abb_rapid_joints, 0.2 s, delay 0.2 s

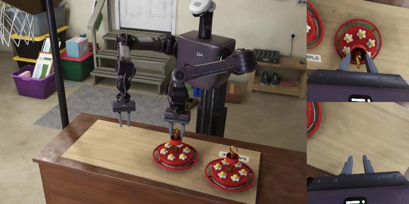R joints 102 24 -106 78 -69 12 96, 594 -82 105, 13 16 -98, 77 -64 0, 28. L joints 118 33 -121 89 -76 23 168, 538 204 147, 0 0 -100, 43 -90 0, 40. Torso joints 829. Base. Camera 1530 945 954, -66 -59 -46, -67 74 1
T_ROB_R: MoveAbsJ [101.8,23.8,-106.1,78.0,-68.9,11.8,96.2], vmax, fine, tool0;
T_ROB_R: g_MoveTo 27.6;
T_ROB_L: MoveAbsJ [118.3,33.4,-121.0,89.3,-75.9,23.5,168.0], vmax, fine, tool0;
T_ROB_L: g_MoveTo 40.1;
Set_torso [828.7];
Set_base [0.0,0.0,0.0];

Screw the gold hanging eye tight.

T_ROB_L: MoveAbsJ [118.3,33.4,-121.0,89.3,-75.9,23.5,167.9], vmax, fine, tool0;
T_ROB_L: g_MoveTo 0.1;
